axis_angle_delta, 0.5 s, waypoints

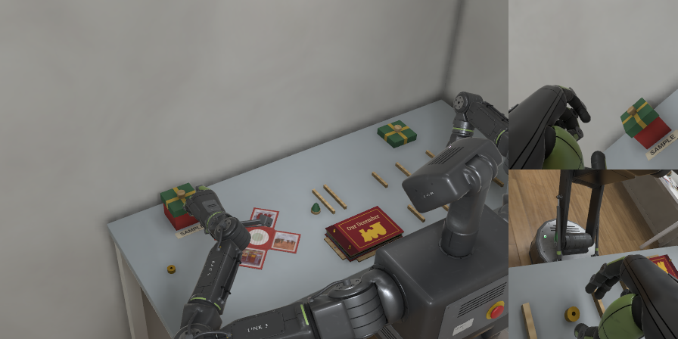R 445 -467 861, -1 0 -100, -68 74 0, 40, tips 15 19 125, 23 74 126, 6 74 125, -10 40 66, -22 39 60. L 570 293 993, 58 7 -81, -81 12 -57, 24, tips 16 -20 107, 16 -74 108, 6 -43 74, -10 -40 66, -22 -40 59. Base. Camera -649 836 2250, 66 -38 -64, -50 -87 0

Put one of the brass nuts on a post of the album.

right position: -0.1 0.0 -4.8; gripper: 4.0; thumb: 0.0 0.0 0.0; index: 0.0 0.0 0.0; middle: 0.0 0.0 0.0; ring: 0.0 0.0 0.0; little: 0.0 0.0 0.0
left position: 0.0 0.0 0.0; rotation: 0.36 0.74 -0.56 0.1; gripper: 2.4; thumb: 0.0 0.1 0.0; index: 0.0 0.0 0.0; middle: 0.0 0.0 -0.1; little: 0.0 0.0 -0.1
base: 0.0 0.0 0.0
